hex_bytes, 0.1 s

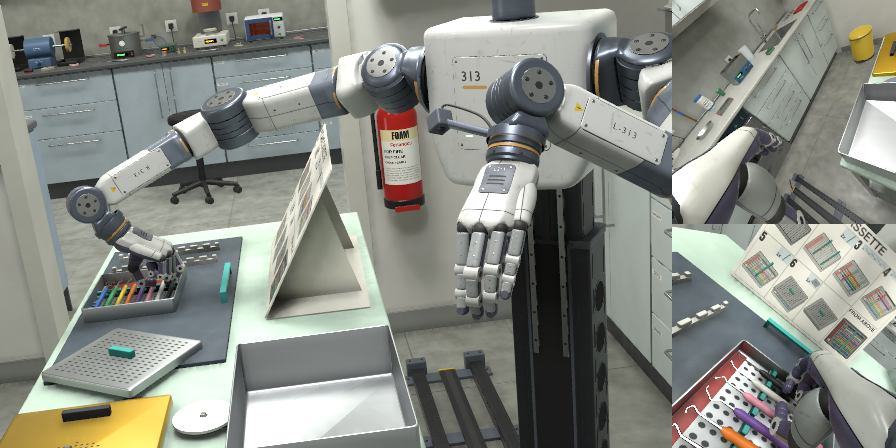R -415 602 1640, 0 100 4, 99 -1 11, 5, tips 18 32 106, 18 61 109, 7 44 67, -10 41 60, -21 40 55. L 130 383 940, 0 100 0, 52 0 86, 96, tips 15 12 123, 21 -106 124, 4 -106 125, -13 -107 122, -28 -104 102. Base. Camera 631, -3 30 95, 99 11 0

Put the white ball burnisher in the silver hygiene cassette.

8047FE78B800800800EFD8008008007F8810807801800813800800800800800800800800800800800800000800800800800800800800800800800800800800800800800800800
